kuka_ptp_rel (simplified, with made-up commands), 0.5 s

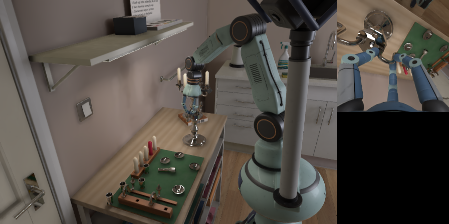R joints 30 14 110 13 54 -122, 391 -187 218, 5 12 -99, 9 99 13, 27, tips 0 -43 147, 9 5 147, -11 6 149. Torso joints 309. Base. Camera 34 921 775, 36 -83 -43, -92 -38 -4

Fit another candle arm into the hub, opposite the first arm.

PTP_REL {A1 -0.12, A2 0.59, A3 0.69, A4 0.21, A5 -1.27, A6 -0.24}
GRIP(12.7)
SET_thumb({thumb_x 0.0, thumb_y -7.8, thumb_z 1.5})
SET_index({index_x 3.7, index_y 2.5, index_z 2.4})
SET_middle({middle_x -2.5, middle_y 3.4, middle_z 1.7})
